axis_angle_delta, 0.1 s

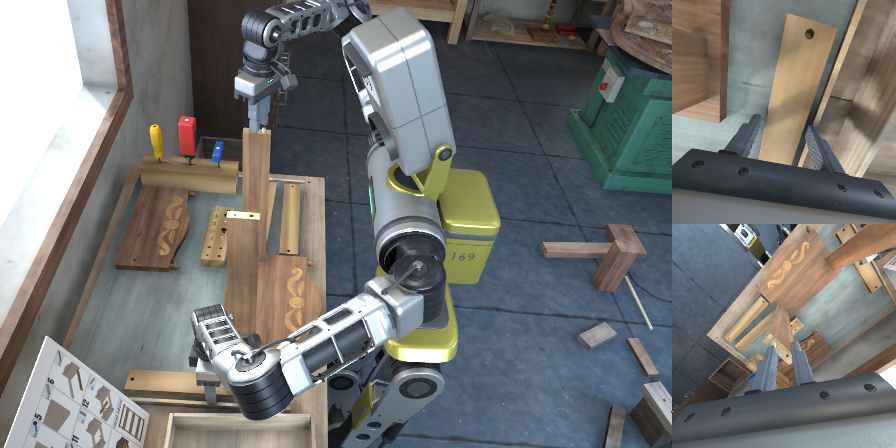R 344 -211 459, 0 0 -100, 52 85 0, 20. L 405 156 29, 0 -1 -100, 3 100 -1, 62. Base. Camera 282 883 1166, -9 -74 -67, -99 2 11

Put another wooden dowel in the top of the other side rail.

right position: 0.0 0.0 0.0
left position: 0.0 0.0 1.0
base: 0.0 0.0 0.0
